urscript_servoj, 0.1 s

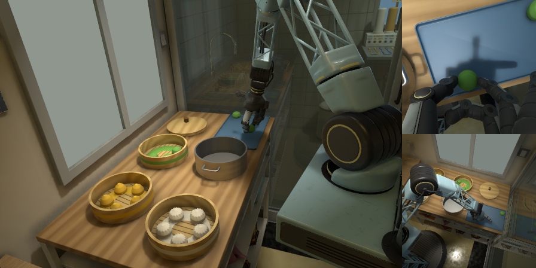R joints 30 36 -16 113 37 25 19, 561 -419 73, 21 -5 -98, -6 -100 4, 40, tips 0 -35 177, 30 126 156, 0 28 179, -30 -25 119. Torso joints 486. Camera 11 672 654, 55 -70 -45, -81 -58 -8
servoj([0.5192, 0.6226, -0.2735, 1.9791, 0.6420, 0.4419, 0.3342])
rq_move(188)
set_thumb([0.000, -0.035, 0.177])
set_index([0.030, 0.126, 0.156])
set_middle([0.000, 0.028, 0.179])
set_ring([-0.030, -0.025, 0.119])
set_torso([0.486])

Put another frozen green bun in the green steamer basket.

servoj([0.3871, 0.5784, -0.3401, 1.9692, 0.5579, 0.4716, 0.6334])
rq_move(213)
set_thumb([0.000, -0.029, 0.176])
set_index([0.030, 0.125, 0.156])
set_middle([0.000, 0.020, 0.178])
